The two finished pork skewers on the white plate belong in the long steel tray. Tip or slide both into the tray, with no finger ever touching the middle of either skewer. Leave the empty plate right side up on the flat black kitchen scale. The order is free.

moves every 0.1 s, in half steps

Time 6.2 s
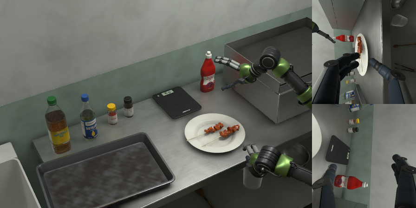C537 R564773661411525539477403510126t500425646i512574647m488574647e676789613 L585817581486536592506593465022t500520645i512481647m488481647e667784494

hold
L502504501
hold
hold
hold
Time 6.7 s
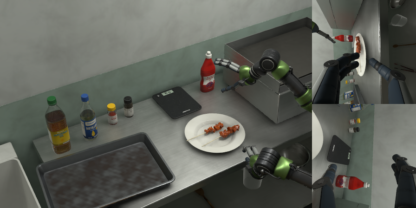C537 R564775661411525539477403510126t500425646i512574647m488574647e675792613 L585818581486536592506593465022t500520645i512481647m488481647e667787494

L496504509497498501500
L490506522494492498500
L485514538486482496500
R502500501 L481520547480472494500
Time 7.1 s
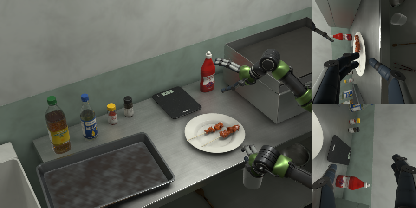C537 R564775661411525539477403510126t500425646i512574647m488574647e675792613 L583820584483539591508592462022t500520645i512481647m488481647e664788494

L481526552477466492500
L480530554474462493500
L477532557474462493500
L475532560476464494500
